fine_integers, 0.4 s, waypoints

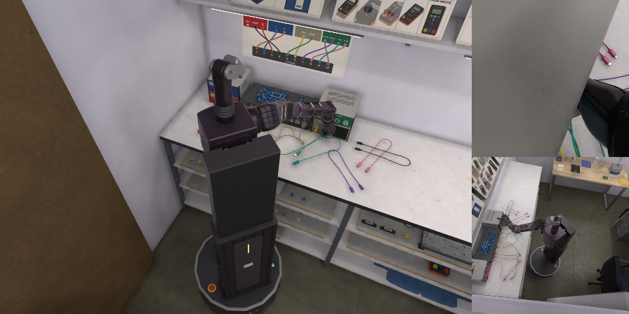R 291 -620 849, 48 21 -85, -64 -58 -50, 8, tips 13 28 105, 18 48 106, 3 48 106, -11 42 103, -23 41 92. Base. Camera -750 227 2125, 62 -20 -76, -34 -94 -3
29108,-62026,84864,-24263,11495,-5013,762,1270,2767,10510,1814,4811,10641,316,4767,10578,-1079,4186,10253,-2344,4142,9213,0,0,0

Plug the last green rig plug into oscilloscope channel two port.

29219,-62414,84807,-24269,11504,-5047,0,1606,5648,9213,1663,3059,9931,416,3974,10180,-1017,3880,10092,-2338,4138,9213,3,-5,2
